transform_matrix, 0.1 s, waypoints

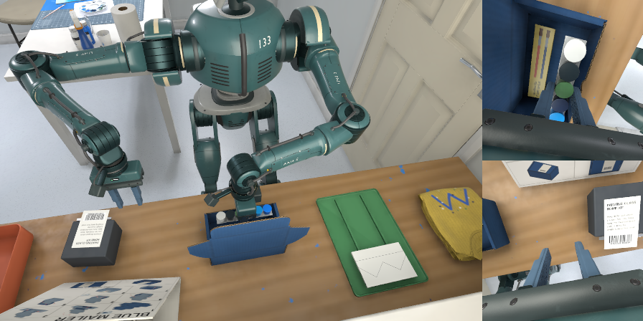R 391 -351 911, 19 1 -98, -1 -100 -1, 40. L 446 -54 848, 0 1 -100, -100 1 0, 27. Base. Camera 820 -127 1576, -61 11 -79, 18 98 0
right matrix: 0.982 -0.006 0.189 0.391 -0.008 -1.000 0.008 -0.351 0.189 -0.009 -0.982 0.911; gripper: 0.040
left matrix: -0.005 -1.000 -0.001 0.446 -1.000 0.005 0.005 -0.054 -0.005 0.001 -1.000 0.848; gripper: 0.027
base: 0.000 0.000 0.000

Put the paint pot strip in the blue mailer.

right matrix: 0.981 -0.006 0.194 0.392 -0.007 -1.000 0.003 -0.350 0.194 -0.004 -0.981 0.911
left matrix: -0.006 -1.000 -0.002 0.445 -1.000 0.006 0.006 -0.055 -0.006 0.002 -1.000 0.819; gripper: 0.013
base: 0.000 0.000 0.001
